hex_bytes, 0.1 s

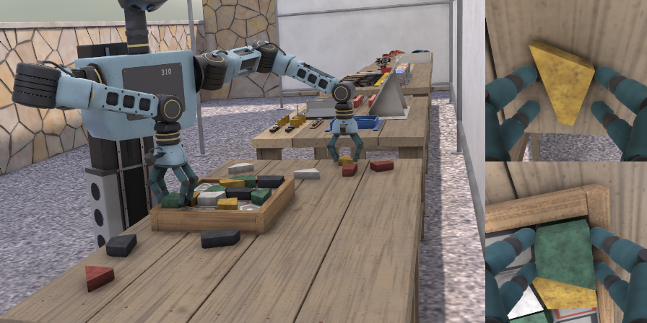R -201 387 1455, 0 100 0, -89 0 46, 44, tips 19 -33 131, 19 27 131, -19 34 131, -19 -35 131. L 319 439 2009, -1 100 0, -97 -1 25, 49, tips 19 32 131, 19 -33 131, -19 -33 131, -19 33 131. Base. Camera 464, -2 21 98, 100 7 0

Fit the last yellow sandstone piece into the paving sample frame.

805803804800800800BE58007F27FF800800800800800800800800800800800800800800800A318007EB8008008128008008128008007ED800800800800
